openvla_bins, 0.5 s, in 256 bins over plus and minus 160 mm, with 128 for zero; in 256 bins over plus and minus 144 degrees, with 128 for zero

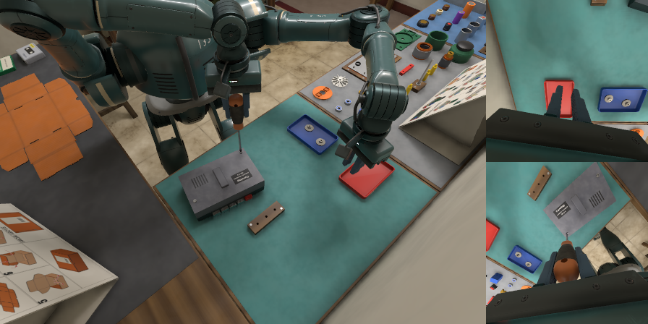R -14 -118 637, 5 58 82, -100 6 2, 32. L 265 7 661, 5 56 83, -46 -72 52, 18. Base. Camera 676, -5 -56 -83

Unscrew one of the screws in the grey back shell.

127 130 127 125 98 84 1 128 128 128 128 128 128 42 128 128 128
